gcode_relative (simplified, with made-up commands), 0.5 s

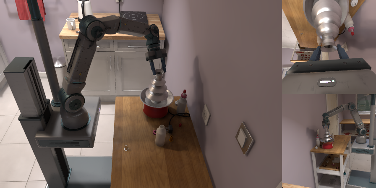R 526 156 300, 24 -53 -81, 92 39 1, 55. Base. Camera 383 -883 975, 3 78 -63, 100 -1 4

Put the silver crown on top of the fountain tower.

G91 G1 X-0.5 Y2.7 Z10.1 A-0.4 B-0.5 C-0.2 S44.6
